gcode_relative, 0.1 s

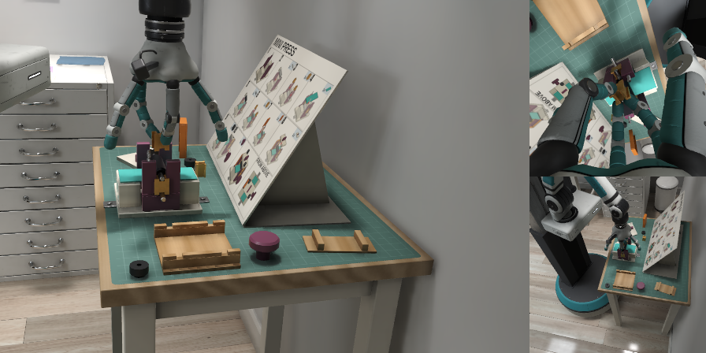R 419 19 142, 0 -1 -100, -47 88 0, 16, tips 0 -16 147, 89 -29 145, 9 14 146, -9 13 146, -91 -30 144. Base. Camera 593 -854 411, -1 94 -35, 100 3 7

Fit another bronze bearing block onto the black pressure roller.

G91 G1 X0.1 Y0.3 Z-2.8 A0.0 B0.0 C0.0 S1.5
